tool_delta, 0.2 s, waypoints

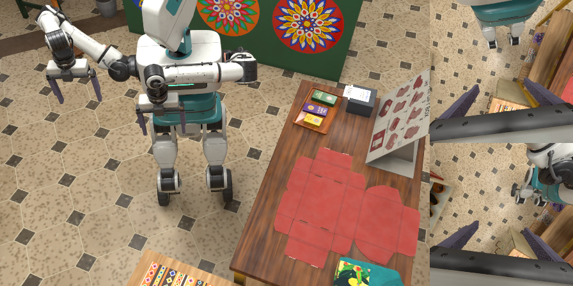R -513 1045 1045, 0 100 0, 100 0 6, 128. L -206 1110 943, 0 100 0, 100 0 6, 128. Base. Camera 2233, -2 78 62, 100 2 0

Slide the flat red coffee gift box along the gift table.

R500500500500500500500 L500500500 B560498463
